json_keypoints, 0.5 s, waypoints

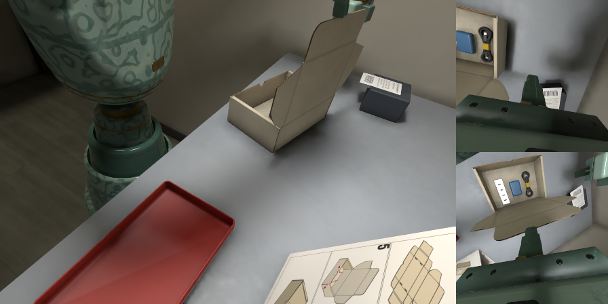R 550 -20 1130, 19 25 -95, 39 87 31, 0. L 595 235 980, 6 -3 -100, 43 90 0, 0. Base. Camera 531 -589 1263, -18 70 -69, 93 35 10
{"right": {"points": [526.2, -49.6, 1244.1, 545.7, -28.2, 1127.3, 553.5, -10.9, 1133.5]}, "left": {"points": [587.6, 238.3, 1099.3, 599.1, 244.1, 979.5, 590.4, 226.1, 979.5]}, "base": [0.0, 0.0, 0.000]}

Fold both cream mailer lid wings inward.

{"right": {"points": [500.8, -38.1, 1232.8, 520.2, -16.7, 1115.9, 528.1, 0.6, 1122.1]}, "left": {"points": [587.1, 238.0, 1099.0, 598.6, 243.8, 979.3, 589.9, 225.8, 979.3]}, "base": [-0.2, -0.4, 0.000]}
